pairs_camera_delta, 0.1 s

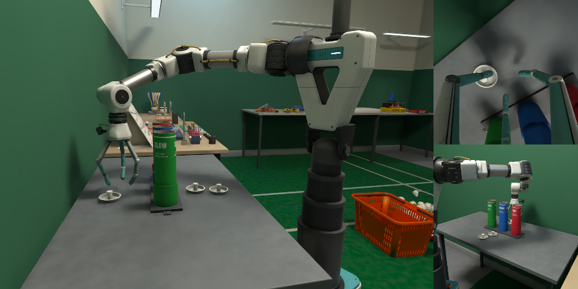R -337 125 978, -2 98 19, 77 -11 63, 68, tips 0 -41 199, 35 20 199, -35 20 199. Base. Camera 374, 2 -98 -20

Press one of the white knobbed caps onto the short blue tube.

position x=+0 y=+0 z=+0 grip=+1 thumb thumb_x=+0 thumb_y=+0 thumb_z=+0 index index_x=+0 index_y=+0 index_z=+0 middle middle_x=+0 middle_y=+0 middle_z=+0 | base forward=+0 left=+0 turn_left=+0.0
